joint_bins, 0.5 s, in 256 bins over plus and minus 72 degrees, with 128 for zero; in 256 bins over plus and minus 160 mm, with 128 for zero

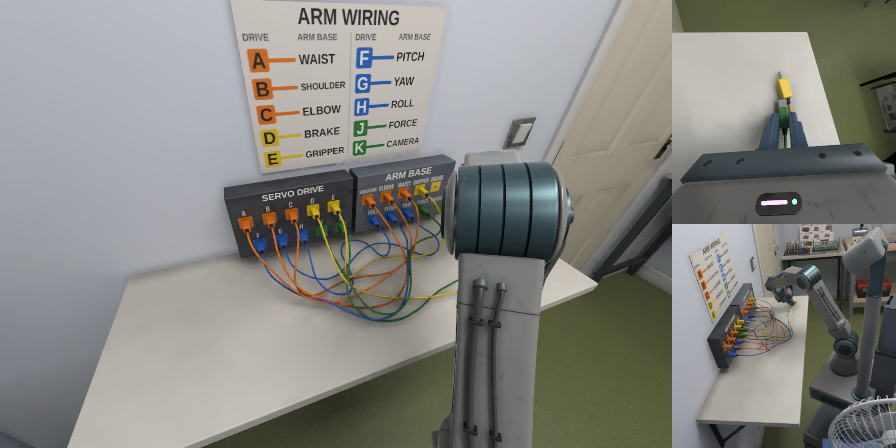R joints -13 25 -31 95 -26 69 65, 513 -219 21, -20 -56 -80, -90 -22 38, 13. Torso joints 356. Base. Head 6 36. Camera 11 159 464, 81 9 -58, 11 -99 0

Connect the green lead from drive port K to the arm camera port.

127 118 127 140 129 110 136 29 128 128 128 128 128 128
